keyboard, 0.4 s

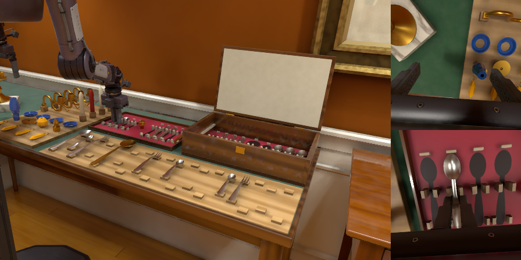R -321 475 1318, 6 99 11, 89 0 -45, 12. L -787 290 1338, 2 99 15, 91 5 -42, 110. Base. Camera 495, 2 36 93, 100 -5 0

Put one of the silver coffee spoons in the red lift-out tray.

R> z15
